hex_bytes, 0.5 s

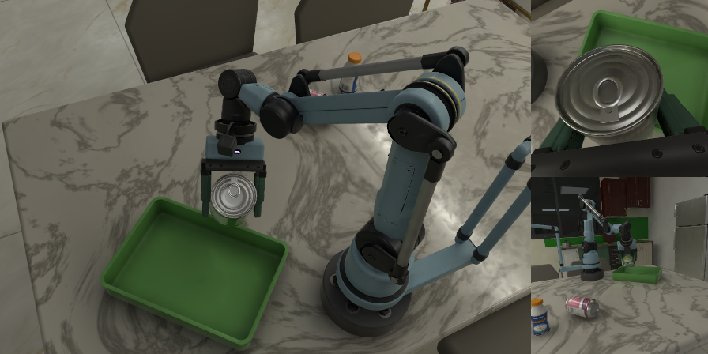R -31 694 472, -3 81 -58, -100 -7 -5, 79. Camera 829, 3 79 62, 100 -4 0

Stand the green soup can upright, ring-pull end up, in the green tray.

A91AFDB9F7A3B8A93D449
